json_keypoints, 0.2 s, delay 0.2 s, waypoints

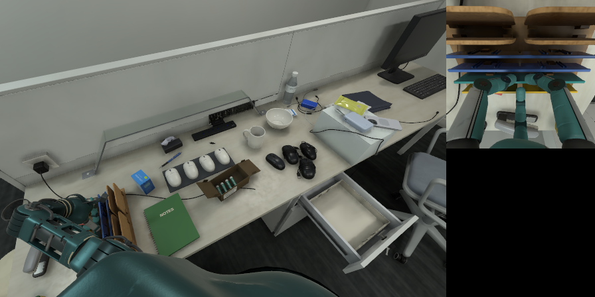R -37 562 814, 0 -1 -100, -77 -64 1, 19, tips 0 -18 153, 15 9 153, -15 9 152. Base. Head 41 49. Camera 88 52 1511, 49 43 -76, 66 -75 0
{"arm": {"points": [-36.8, 563.2, 933.8, -21.7, 574.4, 813.7, -51.7, 549.5, 813.9], "thumb": [0.0, -17.9, 152.5], "index": [15.4, 8.9, 152.6], "middle": [-15.3, 8.8, 152.4]}, "base": [0.0, 0.0, 0.000], "head": [0.718, 0.858]}

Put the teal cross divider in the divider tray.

{"arm": {"points": [-36.0, 563.2, 917.3, -21.6, 575.3, 797.2, -52.0, 550.4, 797.4], "thumb": [0.0, -18.1, 152.6], "index": [15.7, 9.0, 152.7], "middle": [-15.7, 8.6, 152.6]}, "head": [0.705, 0.863]}
